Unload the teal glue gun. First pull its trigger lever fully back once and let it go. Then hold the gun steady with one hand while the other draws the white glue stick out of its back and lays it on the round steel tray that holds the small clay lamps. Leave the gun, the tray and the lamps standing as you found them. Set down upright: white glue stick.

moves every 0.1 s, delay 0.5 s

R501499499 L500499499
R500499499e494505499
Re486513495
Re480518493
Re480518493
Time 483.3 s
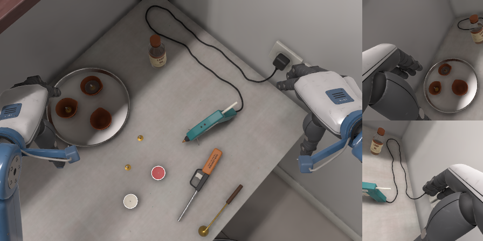C575 R562679301501600500480501598136t521485675i530648677m506649678r482650673l460647646e654683242 L428680296500600500520500402136t521515675i530352677m506351678r482350673l460353646e412692186

hold
hold
L501498499
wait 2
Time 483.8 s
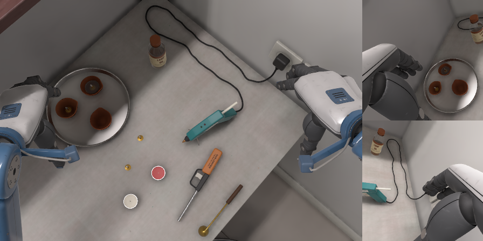C575 R562679301500600499480501598136t521485675i530648677m506649678r482650673l460647646e648689239 L428680296500600500520499402136t521515675i530352677m506351678r482350673l460353646e412692186

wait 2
Ri498500500m500482499r500493501l500499500
Ri495500500m500444485r500461498l502479508
Ri493500499m502421452r502417467l507436502
Ri494500499m503438433r503420431l510413467
Rm503472448r502456428l507436435
Rr501490462l503477442
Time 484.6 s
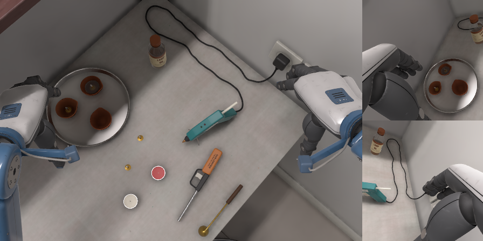C575 R562679301501600499480501598136t521485675i529648677m506637677r482644673l460645647e647690239 L428680296500600500520500402136t521515675i530352677m506351678r482350673l460353646e412692186

Rm500500493l500501471
Rr501500497l500502494
Rm500500499r501500497l501500497
Rt500502500i500491502r500501495 L501499499t500499500i500501500m500502500r500502500l500501501
R500501499501501501500t500505501i500488502r500501497 L504500499t500495501i500505501m500505500r500505500l500504502
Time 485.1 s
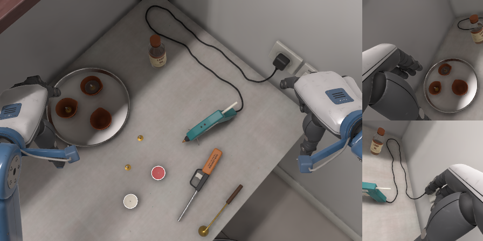C575 R562679301501600499480501598099t521484675i522648676m509562608r485556599l470553594e647689239 L428680296500600500520500402136t521515675i530352677m506351678r482350673l460353646e412692186

R498503498502503503500t500508501i500486501l500500499 L507501499501499498500t500492501i500508501m500508500r500508500l500506503
R496507497504505506500t500509501i500489500 L514502499502498497500t500490501i500509501m500510500r500510500l500507503
R494510497505508508500t500510500i500490500 L521504500502497495500t500490500i500510500m500511500r500511500
R492515497507510510500t500510500i500490500 L529507500502497494500t500490500i500510500m500511500r500511500
R490517497508512511500t500510500 L534508500503496492500t500490500i500510500m500511500r500510500l500503502
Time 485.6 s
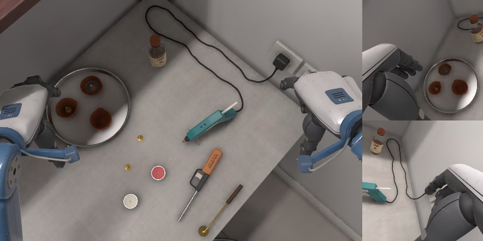C575 R562679301500600500481500598093t522487676i522640678m509562606r486557594l470555585e647690239 L428680296500600500520500402136t521513676i530354677m506353678r482353673l460355647e412692186

R489519496508512512500t500510500i500494500 L538509500504495491500t500490500i500510500m500510500r500510500l501505503
R489519495509512512500t500511500 L540510500504495491500t500489500i500510500m500510500r500510500l501508504
R489519495509513512500t500507500i500490500m500500498r500500499l500500499 L541510501504495491500t500489500i500510500m500510500r500511500l501505502
R488519495509513512500t499500500i500499500m500500499r500501500l501500500 L541511501504495491500t500496500i500503500m500505500r500506500l500505502
R488519496509513512500t500501500m500500501r500500501 L540511501504495491500t500493500i500503500r500505500l500506502
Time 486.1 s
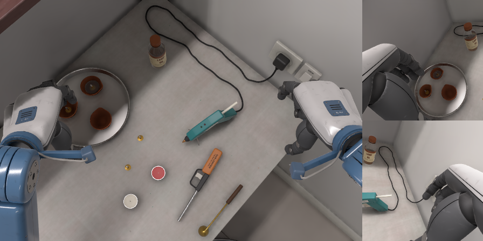C575 R558686301487599510496489599068t522503676i522623678m509562606r486557594l470555585e646698226 L440683297510599504525501403105t522497677i530371678m506370678r482370673l460362650e420698186

R488520496509512512500m500500501r500500501l500500501 L539511500503495491500t500501500i500501500m500501500r500501500l499500500
R487520495508512512500 L540511500503495491500t500498500i500505500m500505500r500503500l500499500
R487520495509513512500 L540512501504495491500t500498500i500501500m500501500l500502500e524512487
R487519496509513512500 L540513501504495491500t500484499i500507500m500503500l501508501e513509484
R487520496509513512500 L538514500504495490500t499500500i500502500r500501500l500502500e514509483
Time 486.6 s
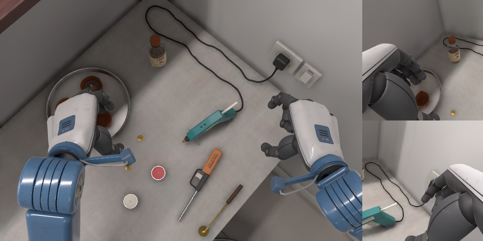C575 R551695301471591529522477595057t521511677i522618678m509562605r486557594l470555584e642710205 L462689298525596513535503406081t522485677i530382678m506382678r482383673l461372655e436708182

R487520496509513512500 L539515500504495490500t499500500m500501500l499497498e510507483
R486521495508512512500e474508463 L539516500504495491500t500506500m500501500l500506499e508507483
R486520495508512512500e480504474 L537517500504495492500e501504484
R486520496508512512500e486503486 L535517500504496491500l500507499e504504485
R487518497508511511500e491501496 L529514500503496492500l498496498e500502488
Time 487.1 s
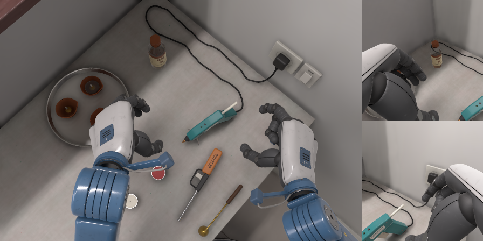C575 R544705300462578549547471583056t522513676i522619678m509562606r486557594l469555585e632717181 L483695299539590521544502410066t521475676i530388678m506386678r482385673l462382657e448713176

R489516497506510509500e494501504 L523511500503497494500e497501493
R493510498504507506500e498501508 L515507499502498496500l499496499e497500496
R496506498503504504500e500500509 L510505499
Re501500506
R500500499
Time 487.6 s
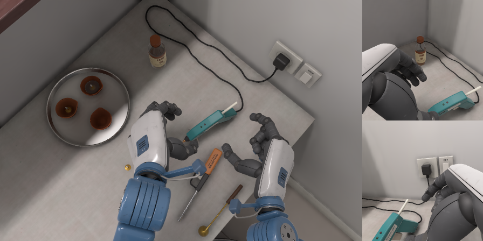C575 R537715299460559570571472565056t522513676i522619678m509562606r486557594l469555585e623720169 L504703300550581531552500415072t521480676i530387678m506387678r482386673l461386656e450716168

L500499499
hold
hold
hold
hold
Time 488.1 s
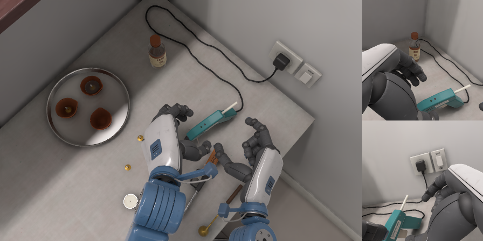C575 R535717299461555574576474560056t522513676i522619678m509562606r486557594l469555585e623720171 L507705300552579532553500415072t521480676i530387678m506387678r482386673l461384655e450716167

R501498499 L500498498
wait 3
R498503503 L502503501t500496500i500504500m500504500r500503500l500503500
R496507508 L504507504t500493500i500507500m500507500r500507500l500507500
R493513514e492501513 L507514507t500490500i500510500m500510500r500510500l500510500
R491516518e497499525 L509519510t500490500i500506500m500505500r500510500l500505500
R491517519e502497533 L511521510t500497500i500506500m500505500r500505500l500505500
R492514518e500498528 L512520509t500498500i500505500m500505500r500505500l500505500e501499503
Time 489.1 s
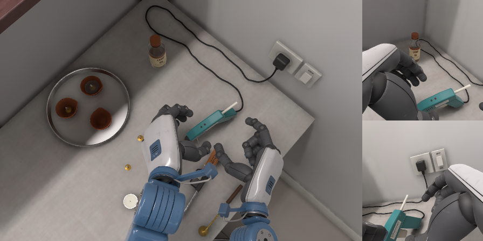C575 R535717299461555574576474560056t522513676i522619678m509562606r486557594l469555585e623720171 L507705300552579532553500415072t521480676i530387678m506387678r482386673l461384655e450716166

R493511515e494499518 L511517507501499500500t500498500i500506500m500505500r500505500e499499503
R492509512t500502500i500498500e492500512 L510515506t500497500i500506500m500505500r500505500l500505500e501500503
R494507509t500503500i500497500r500500499e492500510 L509511504t500496500i500506500m500505500r500505500l500505500e501500503
R495505508t500509500i500491500m500500497r500500497l501500498 L506508502t500496500i500506500m500505500r500505500l501505500e496498505
R497502505t500516499i500485499m500499495r500500496l501501496 L502504501t500496500i500506500m500505500r500505500l501505500e495498504
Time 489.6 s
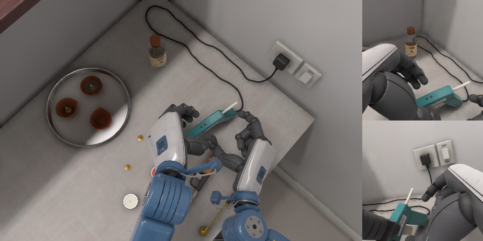C575 R531725308461555574576473559056t522513676i522619678m509562606r486557594l469555585e621719182 L512714305552579532553499415050t521470676i530399678m506397678r482398673l461394655e453717167

Rt500501500i500501500m500500501r500500501l501500500 L501501500t500496500i500507500m500505500r500505500l500505500
Rt500495500l500500502 Lt499496500i500501499m500505500r500505500l500505500
Rt501502500i500496500m500501503r500500502 Lt499496500i500499499m500505500r500505500l500505500
Rt502518498i501478498m500500497r500501497l500501498 Lt499496500m500505500r500505500l500505500
Rt503532495i503467494m500499495r500500496l501500496 Lt500495500m500501500r500505500l500505500
